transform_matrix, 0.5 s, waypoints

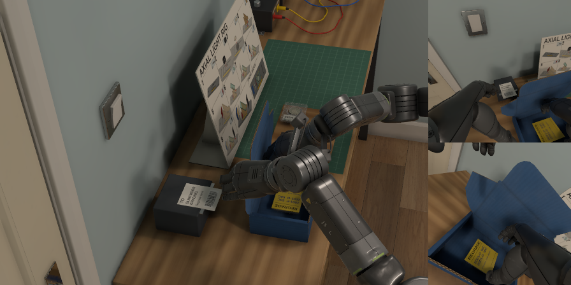R 596 -57 96, -1 -7 -100, 100 -8 0, 72, tips 15 3 124, 21 90 126, 4 91 125, -12 91 121, -28 92 108. L 650 101 214, -1 -50 -87, -100 2 0, 96, tips 15 12 123, 21 -106 124, 4 -106 125, -13 -107 122, -28 -104 102. Base. Camera 480 1132 1257, 18 -73 -66, -98 -19 -5
right matrix: 0.079 0.997 -0.006 0.596 0.994 -0.079 -0.069 -0.057 -0.069 0.000 -0.998 0.096; gripper: 0.072; thumb: 0.015 0.003 0.124; index: 0.021 0.090 0.126; middle: 0.004 0.091 0.125; ring: -0.012 0.091 0.121; little: -0.028 0.092 0.108
left matrix: -0.020 -1.000 -0.012 0.650 -0.868 0.023 -0.496 0.101 0.496 0.000 -0.868 0.214; gripper: 0.096; thumb: 0.015 0.012 0.123; index: 0.021 -0.106 0.124; middle: 0.004 -0.106 0.125; ring: -0.013 -0.107 0.122; little: -0.028 -0.104 0.102
base: 0.000 0.000 0.000

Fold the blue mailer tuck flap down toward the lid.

right matrix: 0.092 0.996 -0.010 0.593 0.994 -0.092 -0.066 -0.055 -0.067 -0.004 -0.998 0.134; gripper: 0.048; thumb: 0.015 0.016 0.124; index: 0.021 0.078 0.126; middle: 0.004 0.077 0.126; ring: -0.012 0.076 0.121; little: -0.028 0.078 0.109
left matrix: -0.013 -1.000 -0.006 0.663 -0.851 0.014 -0.525 0.103 0.525 -0.002 -0.851 0.212; gripper: 0.077; thumb: 0.015 -0.003 0.124; index: 0.021 -0.091 0.126; middle: 0.004 -0.093 0.125; ring: -0.012 -0.093 0.122; little: -0.028 -0.095 0.107
